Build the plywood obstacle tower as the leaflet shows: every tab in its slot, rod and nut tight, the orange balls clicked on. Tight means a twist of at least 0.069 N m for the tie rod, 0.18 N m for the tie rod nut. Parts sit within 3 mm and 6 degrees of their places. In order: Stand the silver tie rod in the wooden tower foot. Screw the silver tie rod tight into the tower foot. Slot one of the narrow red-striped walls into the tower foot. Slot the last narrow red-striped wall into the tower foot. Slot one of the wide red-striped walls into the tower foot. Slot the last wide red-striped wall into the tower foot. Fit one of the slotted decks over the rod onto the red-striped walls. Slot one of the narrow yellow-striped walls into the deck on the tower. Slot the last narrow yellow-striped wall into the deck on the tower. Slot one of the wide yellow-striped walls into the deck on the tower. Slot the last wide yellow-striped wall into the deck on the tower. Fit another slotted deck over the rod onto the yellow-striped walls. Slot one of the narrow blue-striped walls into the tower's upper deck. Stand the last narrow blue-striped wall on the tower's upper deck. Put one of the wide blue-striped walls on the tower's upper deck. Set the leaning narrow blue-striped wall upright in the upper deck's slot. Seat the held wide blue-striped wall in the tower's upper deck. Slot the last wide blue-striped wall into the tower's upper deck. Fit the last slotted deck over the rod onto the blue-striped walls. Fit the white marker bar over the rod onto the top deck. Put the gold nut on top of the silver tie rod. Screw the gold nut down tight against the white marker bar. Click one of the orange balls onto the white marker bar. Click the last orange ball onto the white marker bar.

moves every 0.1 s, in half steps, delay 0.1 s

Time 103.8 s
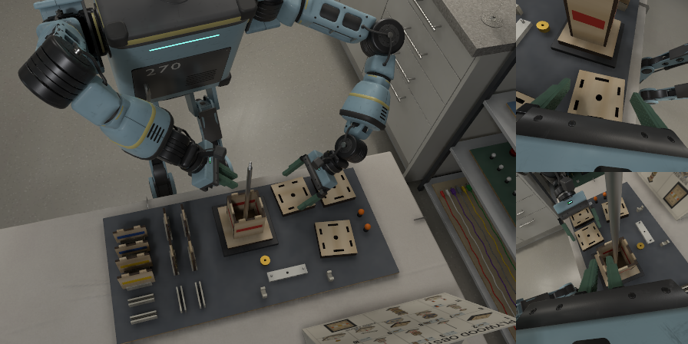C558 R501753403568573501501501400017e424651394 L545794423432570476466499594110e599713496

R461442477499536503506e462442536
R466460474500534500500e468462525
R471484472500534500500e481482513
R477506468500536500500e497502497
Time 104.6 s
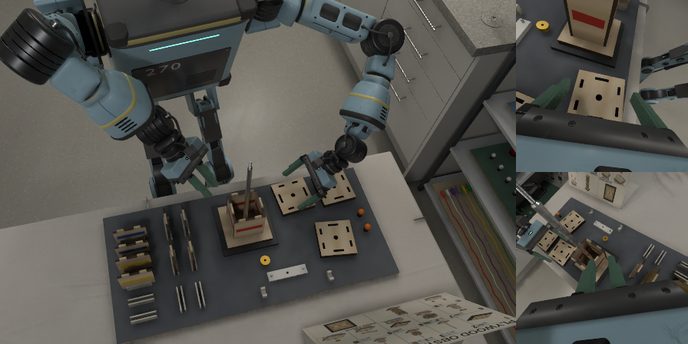C558 R488748391559574467449501414023e416641398 L545795423432570476466499594110e599713496

R482540464498534501500e513546470
R482542466500536500500e507554466
R482542464499536498500e503558465
R480542467499534498500e499564466
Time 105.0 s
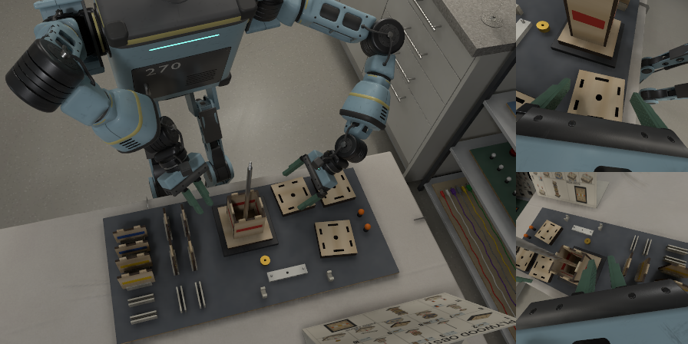C558 R484758383547574452428501430023e419651392 L545794423432570476466499594110e599712496

R480540467500534500500e496564470
R480540467500536500500e494568470
R482542466499536498500e493570473
R481540468499534498500e492570477
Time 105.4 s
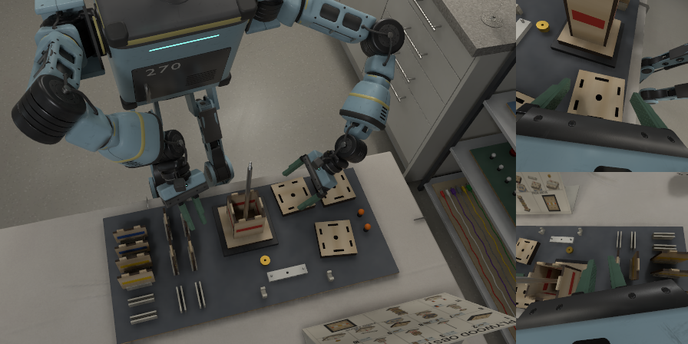C558 R479767376533574442412501452023e418665385 L545795423432570476466499594110e599713496

R481538468500532500500e487568481
R485536475500526500500e486564484
R490528482500520500500e485558488
R493530492500510500500e489556491
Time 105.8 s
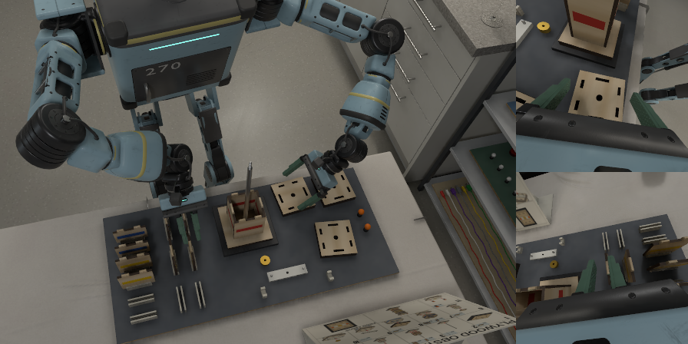C558 R475775370519574436404501472023e415680380 L545794423432570476466499594110e599712496

R499522496497504499500e485546492
R500516500e491532497
Re496512499
R502500499
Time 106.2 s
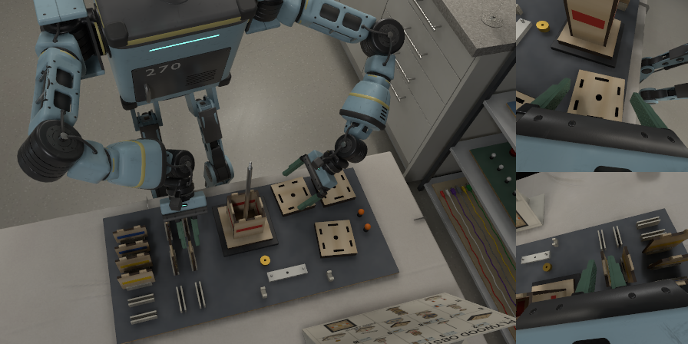C558 R474779369517574434403500475023e413690379 L545794423432570476466499594110e599713496

hold
R500500500 L500502500
L500512500
L500524500
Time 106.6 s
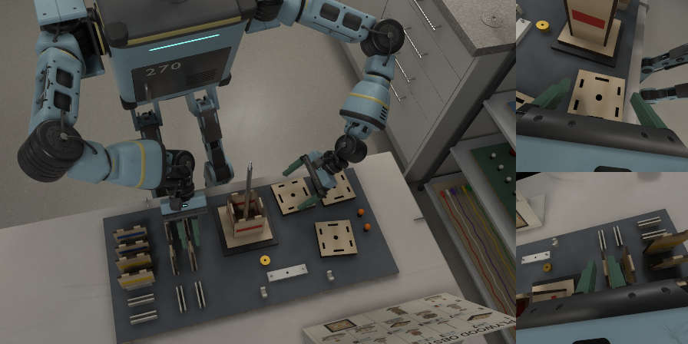C558 R475780369517574434403500475023e412690379 L545795423432570476466499594110e599713496

L500530500
L500530500
L501528502
L500522500
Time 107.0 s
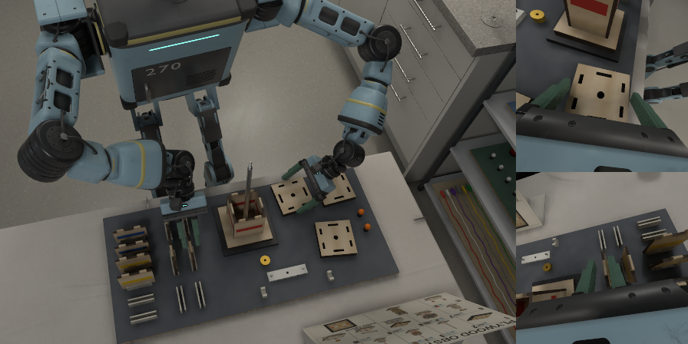C558 R475780369517574435403500475023e412690379 L545801423432570476466499594110e597716495

L500514500501498497500
hold
L501500502500500500500
L501500502500500500460
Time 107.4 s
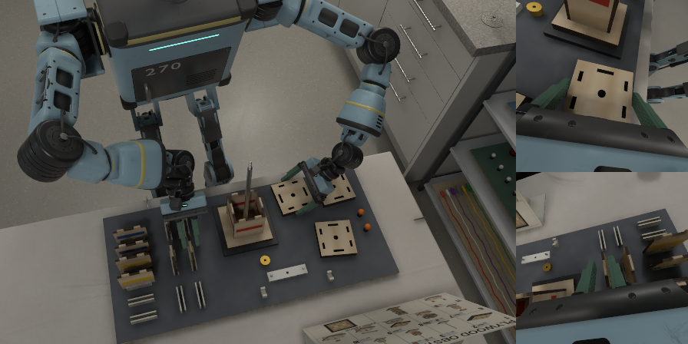C558 R474780369517574435403500475023e412690379 L545804423433570476465499594110e597718494

L500500500500500500460
L500500500500500500460
L500500500500500500490
L500498500500500500490
L500484500500500500490
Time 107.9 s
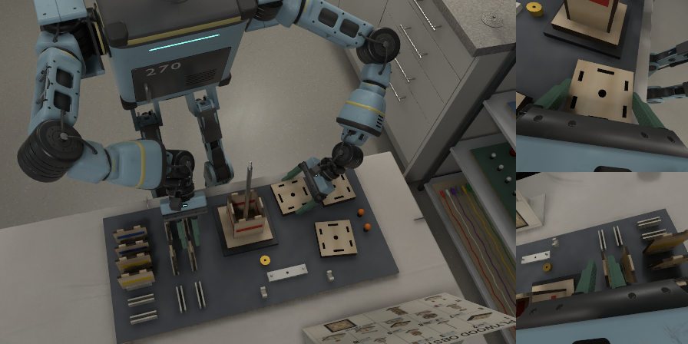C558 R475780369517574435403500475023e412690379 L545804423433570476465499594104e597718494

L499462498
L497436497
L494414496e513450515
L491400492500502500500
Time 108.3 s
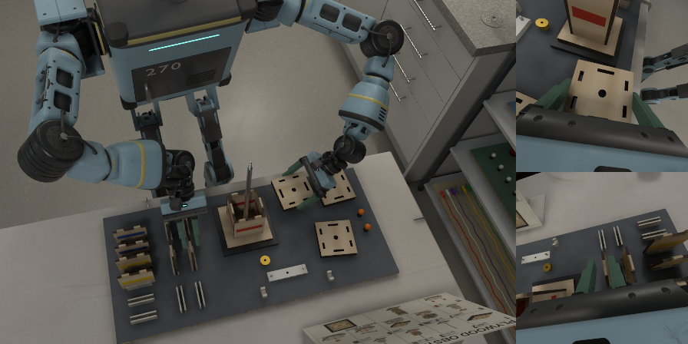C558 R475780369517574435403500475023e412690379 L544793422433571476465499594104e598713496

L486394490501504502500
L482392491
L484392489500502500500
L484394489500504500500e504460507
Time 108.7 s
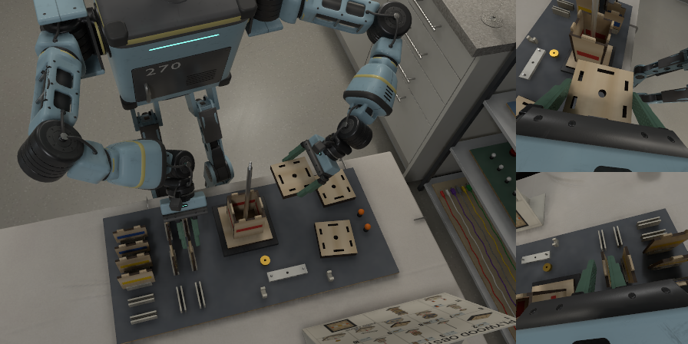C558 R475780369517574435403500475023e412690379 L541770421433570477467499594104e601703499

L484392489e503458501
L482392489e502460499
L482392489500502500500e499464496
L482392489500504500500e497466492
